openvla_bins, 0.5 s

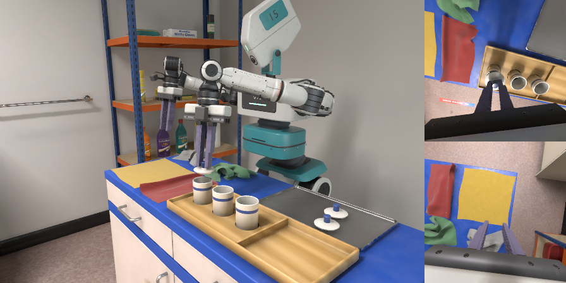R -193 -59 1286, -12 98 13, -60 -18 78, 40. L -24 61 889, -8 99 8, 88 11 -46, 17. Base. Camera 404, -1 -97 -24

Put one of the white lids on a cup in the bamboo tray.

128 128 128 128 128 128 79 124 137 131 128 128 128 27 128 128 128
